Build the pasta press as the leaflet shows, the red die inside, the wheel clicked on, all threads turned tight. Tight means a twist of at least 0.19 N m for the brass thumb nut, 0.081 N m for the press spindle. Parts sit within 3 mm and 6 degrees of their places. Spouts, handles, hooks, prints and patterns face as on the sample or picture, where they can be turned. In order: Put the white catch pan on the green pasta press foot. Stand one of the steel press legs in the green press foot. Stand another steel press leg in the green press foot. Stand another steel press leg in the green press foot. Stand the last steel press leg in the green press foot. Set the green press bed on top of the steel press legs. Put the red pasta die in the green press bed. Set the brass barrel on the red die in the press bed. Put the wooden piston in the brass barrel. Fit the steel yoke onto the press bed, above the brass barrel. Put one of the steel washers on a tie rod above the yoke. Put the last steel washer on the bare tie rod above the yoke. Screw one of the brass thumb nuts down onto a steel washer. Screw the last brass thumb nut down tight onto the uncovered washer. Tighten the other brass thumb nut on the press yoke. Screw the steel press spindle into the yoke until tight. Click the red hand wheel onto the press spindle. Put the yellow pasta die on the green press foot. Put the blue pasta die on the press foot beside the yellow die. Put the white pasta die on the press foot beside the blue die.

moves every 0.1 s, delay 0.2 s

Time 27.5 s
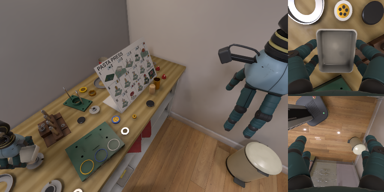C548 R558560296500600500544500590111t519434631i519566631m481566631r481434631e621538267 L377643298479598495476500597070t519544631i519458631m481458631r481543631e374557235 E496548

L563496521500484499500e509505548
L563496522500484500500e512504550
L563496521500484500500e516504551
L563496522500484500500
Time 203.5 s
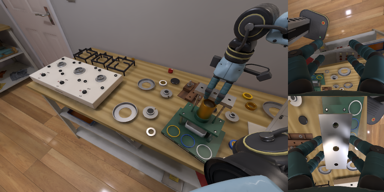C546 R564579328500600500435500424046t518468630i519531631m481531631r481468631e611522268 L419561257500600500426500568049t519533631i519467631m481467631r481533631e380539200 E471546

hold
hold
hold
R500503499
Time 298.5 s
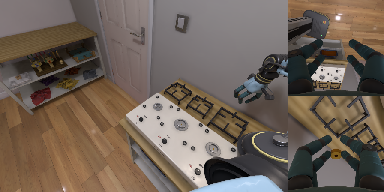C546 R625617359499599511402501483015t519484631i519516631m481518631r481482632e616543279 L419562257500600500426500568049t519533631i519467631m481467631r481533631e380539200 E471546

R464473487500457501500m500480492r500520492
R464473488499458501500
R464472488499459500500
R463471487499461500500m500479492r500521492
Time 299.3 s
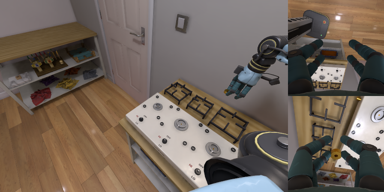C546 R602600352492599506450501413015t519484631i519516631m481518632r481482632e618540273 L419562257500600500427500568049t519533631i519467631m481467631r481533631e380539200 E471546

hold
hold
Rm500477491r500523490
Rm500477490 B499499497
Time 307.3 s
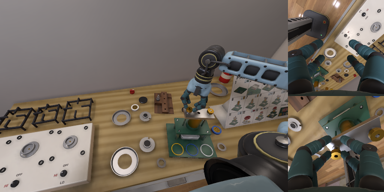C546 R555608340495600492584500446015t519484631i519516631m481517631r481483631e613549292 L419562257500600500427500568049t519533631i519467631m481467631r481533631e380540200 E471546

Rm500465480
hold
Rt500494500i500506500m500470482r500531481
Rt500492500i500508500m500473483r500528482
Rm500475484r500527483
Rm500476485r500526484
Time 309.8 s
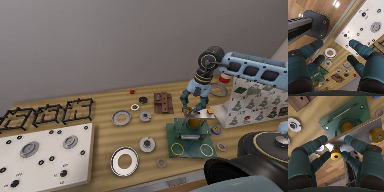C546 R554609340495600492584500446031t519476631i519524631m481518630r481482630e613549292 L419562257500600500426500568049t519533631i519467631m481467631r481533631e380540200 E471546

Rm500495499r500504499
Rm500496499r500503499
Rm500497499r500503499
Rm500498499r500502500
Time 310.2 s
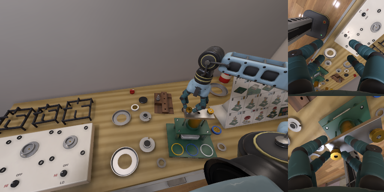C546 R554609340495600492584500446031t519476631i519524631m481519630r481481630e613549292 L419562257500600500426500568049t519533631i519467631m481467631r481533631e380540200 E471546

Rm500499500r500501500
Rm500499500r500501500
Rm500501500r500499500
Rm500501500
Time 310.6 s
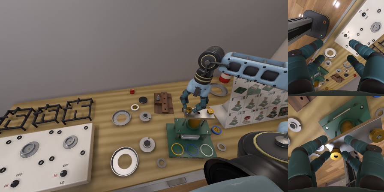C546 R554609340495600492584500446031t519476631i519524631m481519630r481480630e613549292 L419562257500600500426500568049t519533631i519467631m481467631r481533631e380540200 E471546

Rm500502500r500498500
Rm500503501r500497501
Rm500503501
hold
Rm500502500
Rr500499500
hold
R500497499
R500485498500499500500
R500473498500496500500
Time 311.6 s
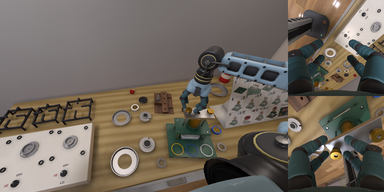C546 R555609340495600492584500446031t519476631i519524631m481524631r481476631e613549292 L419562257500600500426500568049t519533631i519467631m481467631r481533631e380540200 E471546

R500474498500483500500
R500484499500470500500
R500493499500460500500
R500497499500457500500
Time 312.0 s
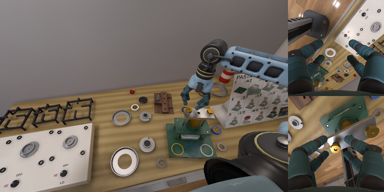C546 R555601340496600491590500455031t519476631i519524631m481524631r481476631e612549292 L419562257500600500426500568049t519533631i519467631m481467631r481533631e380540200 E471546

R500497498501457500500
R500497498501457500500
R500497497500456500500
R500497497500456499500t500499500i500501500m500501500r500499500
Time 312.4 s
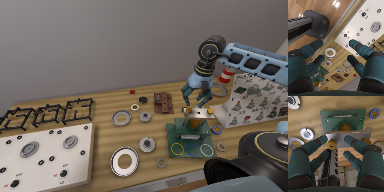C546 R555600340500600491600500505031t519476631i519524631m481524631r481476631e612550294 L419562257500600500426500568049t519533631i519467631m481467631r481533631e380540200 E471546

R500498497500456499500
R500499497500456500500
R500500497500456500500
R501500497500456500500
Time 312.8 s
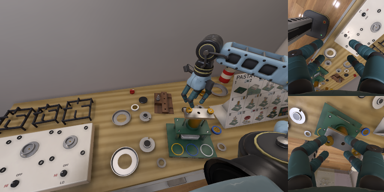C546 R555599339506600492584499554033t519475631i519525631m481525631r481476631e611550295 L419562257500600500426500568049t519533631i519467631m481467631r481533631e380540200 E471546

R501501497500456500500
R501501497500456500500
R500502498500457500500
R500502498500457500500e503502497
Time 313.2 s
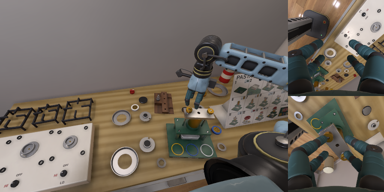C546 R555600339509600496545500589033t519475631i519525631m481525631r481475631e611550295 L419562257500600500426500568049t519533631i519467631m481467631r481533631e380540200 E471546

R500502498500456500500
R500502498500456501500
R500502498500456501500
R501503498500457500500
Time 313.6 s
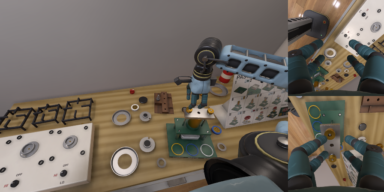C546 R555600338509600501494500600033t519475631i519525631m481525631r481475631e612549293 L419562257500600500427500568049t519533631i519467631m481467631r481533631e380539200 E471546

R501506498500461500500
R500508498500467500500
R500507499500479500500
hold
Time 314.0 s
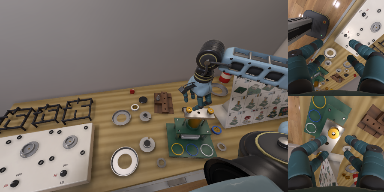C546 R555602338507600505447500585033t519475631i519525631m481525631r481475631e613548291 L419562257500600500427500568049t519533631i519467631m481467631r481533631e380539200 E471546

R500501499500497500500
hold
hold
R500505498t500501500i500499500m500499500r500501500
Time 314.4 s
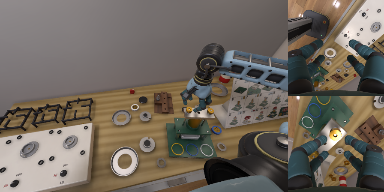C546 R555603338507600506436500577033t519475631i519525631m481525631r481475631e613548290 L419562257500600500427500568049t519533631i519467631m481467631r481533631e380539200 E471546

R500510498
R500513498499500500500
R501512498
R500508498
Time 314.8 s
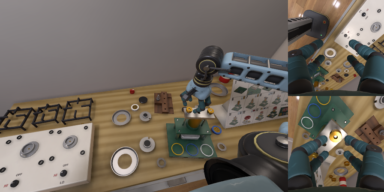C546 R555606338507600506436500577031t519476631i519524631m481524631r481476631e613548290 L419562257500600500427500568049t519533631i519467631m481467631r481533631e380539200 E471546

hold
hold
hold
Rt500506500i500495500m500495500r500506500
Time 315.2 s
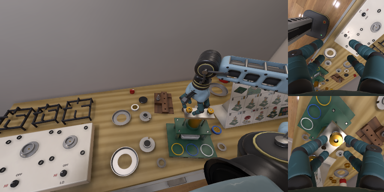C546 R555608338507600505436500577031t519476631i519524631m481524631r481476631e613548291 L419562257500600500426500568049t519533631i519467631m481467631r481533631e380539200 E471546

hold
Rt500506500i500495500m500495500r500506500
Ri500495500m500495500r500504500
Rt500510496i500484494m500485495r500515494
Rt500520490i500471485m500473486r500528485
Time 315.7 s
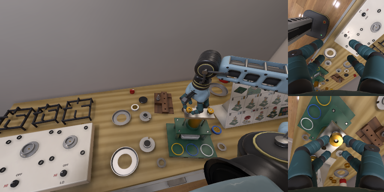C546 R555608338507600505436500577022t519482632i519520631m481519631r481482631e613548291 L419562257500600500426500568049t519533631i519467631m481467631r481533631e380539200 E471546

R501500499501503500500t500521490i500469484m500474486r500526485
R502499497501522500500t500516493i500474488m500488493r500512493
R504499493500544500500t500514495i500477490m500491496r500509496
R504499491500561501500t500513495i500478491m500493497r500507497
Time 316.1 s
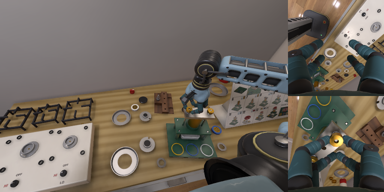C546 R555609338507600505438500578018t519484630i519518631m481506626r481495626e613548290 L419562257500600500426500568049t519533631i519467631m481467631r481533631e380539200 E471546

R502500489500567501500t500512495i500479491r500507497
R500500489500569500500i500480491m500494497r500506497e500502501
R498500489500569500500t500511495i500481492m500495497r500505497e500503501
R497499490500569500500t500511496i500482492e501504500
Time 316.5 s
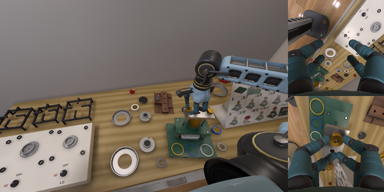C546 R556608335508600500502500600019t519483630i519518631m481507627r481495627e613547290 L419562257500600500426500568049t519533631i519467631m481467631r481533631e380539200 E471546

R495499490500568500500t500512496i500480492m500493497r500506497
R493499491500568500500t500515494i500477489m500490495r500510495
R492499493500569500500t500517493i500476488m500489494r500511494
R491499495500569500500
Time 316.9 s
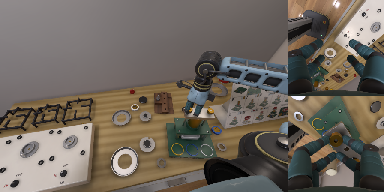C546 R554609332505600494575500566019t519483630i519518631m481507627r481495626e614549290 L419562257500600500426500568049t519533631i519467631m481467631r481533631e380539200 E471546

R490499497501569500500t500516494i500476489
R490499499501569501500
R490499501501569501500
R491499503500569501500
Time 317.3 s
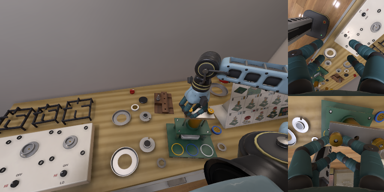C546 R551609330500600492600500491018t519483630i519518630m481506626r481495626e613548290 L419562257500600500426500568049t519533631i519467631m481467631r481533631e380539200 E471546

R492499504500568500500
R493499506500568500500
R495499507500569500500t500515494i500477490m500490495r500510495
R497499508501569501500e500503500
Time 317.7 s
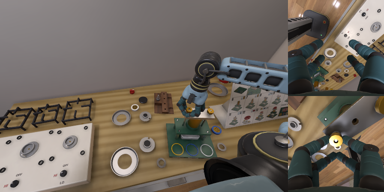C546 R548609332494600495561500421019t519483630i519518630m481506626r481495626e613548290 L419562257500600500426500568049t519533631i519467631m481467631r481533631e380540200 E471546

R499499509501569500500
R501499509500568500500
R503499508500569500500
R505499507500569501500
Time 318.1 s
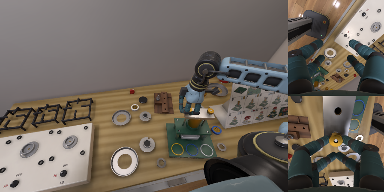C546 R547609336493600502484501401019t519483630i519518630m481506626r481495626e613548290 L419562257500600500427500568049t519533631i519467631m481467631r481533631e380539200 E471546

R507499506501569500500
R508499505501569500500
R509499503500569500500t500512496i500483493m500493497r500507497
R510499501500569500500t500504499i500494498m500498499r500502499
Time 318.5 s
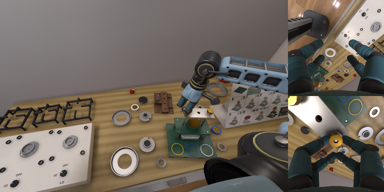C546 R549609339496600507417500445019t519483630i519518631m481506626r481495626e613548290 L419562257500600500427500568049t519533631i519467631m481467631r481533631e380539200 E471546

R510499499500565500500t500499500i500501500m500501500r500499500
R507499499500546500500t500497500i500503500m500503500r500497500
R503499499t500495500i500504500m500505500r500495500
Rt500494500i500505500m500510502r500488502
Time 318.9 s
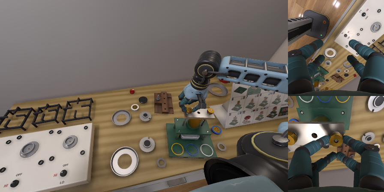C546 R552609339502600508402500521022t519481631i519520631m481508627r481494627e613547291 L419562257500600500426500568049t519533631i519467631m481467631r481533631e380539200 E471546

Rt500496500i500503500m500512503r500487503
Rt500499500m500510503r500489503
R500499498501496500500m500507502r500492502
R497499499501477500500
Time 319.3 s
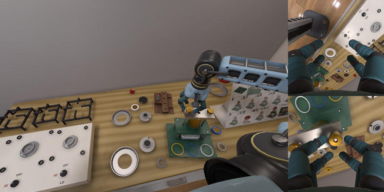C546 R553609339503600507405500533032t519475631i519524631m481518629r481482629e613547291 L419562257500600500427500568049t519533631i519467631m481467631r481533631e380539200 E471546

R493500499500455500500m500503501r500497501e500504501
R491500499500439500500
R490500497500433500500
R491499495500431500500
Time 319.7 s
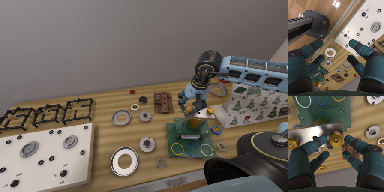C546 R551609339500600508400500501032t519476631i519524631m481523631r481477630e613548290 L419562257500600500426500568049t519533631i519467631m481467631r481533631e380539200 E471546

R491499493500430500500
R493499491500430500500
R495499490501431500500
R497500489500431500500
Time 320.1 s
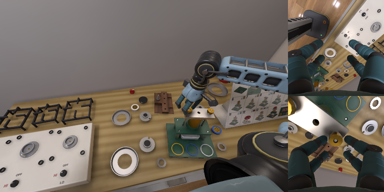C546 R548609338494600506431500427032t519476631i519524631m481524631r481476631e613548290 L419561257500600500426500568049t519533631i519467631m481467631r481533631e380539200 E471546

R499500489500431500500
R501500489500431500500e500503501
R503499489500430500500e501504500
R505499489500430500500
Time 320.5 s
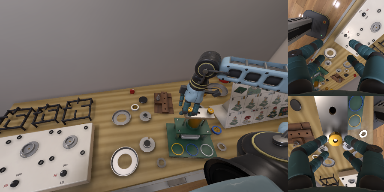C546 R547609335492600500507500400032t519476631i519524631m481524631r481476631e613547290 L419561257500600500427500568049t519533631i519467631m481467631r481533631e380539200 E471546

R507499490500430500500
R508500492500431500500
R509500494500431500500
R510500497500431500500
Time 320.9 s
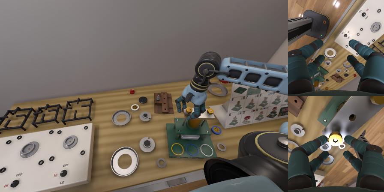C546 R549609331495600494578500438032t519476631i519524631m481524631r481476631e613548290 L419562257500600500426500568049t519533631i519467631m481467631r481533631e380540200 E471546

R511500499500431500500
R511499501500431500500
R510499502500430499500
R509499504500430499500
